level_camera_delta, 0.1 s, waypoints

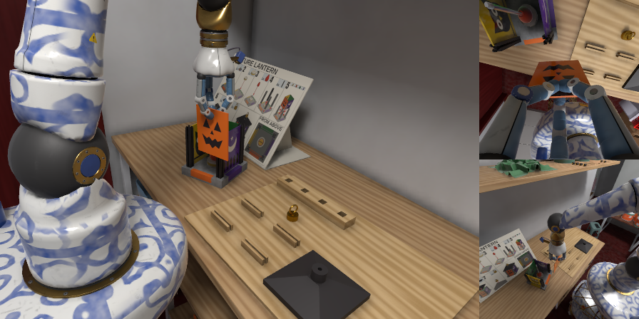R -49 265 740, 0 100 -2, 35 -2 -94, 0, tips 0 -6 146, 6 3 145, -8 5 146. Base. Camera 496, 2 46 89, 100 -5 0

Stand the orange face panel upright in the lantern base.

R492483527500494500509t500515491i481490486m521487485 B500500501
